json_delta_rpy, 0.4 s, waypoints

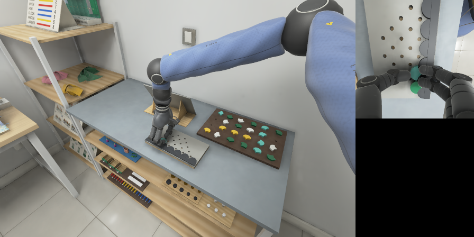R 716 155 31, -3 2 -100, -88 47 4, 16, tips 0 -20 159, 15 18 160, -15 19 161. Camera 143 9 629, 78 10 -62, 13 -99 0

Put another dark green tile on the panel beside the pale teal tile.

{"arm": {"position": {"x": 24.5, "y": -149.7, "z": 28.9}, "rotation": {"roll": 0.1, "pitch": 0.3, "yaw": 1.1}, "grip": 0.15, "thumb": {"thumb_x": 0.0, "thumb_y": -3.2, "thumb_z": 0.1}, "index": {"index_x": 0.0, "index_y": 3.2, "index_z": 0.1}, "middle": {"middle_x": 0.0, "middle_y": 2.5, "middle_z": -0.9}}}
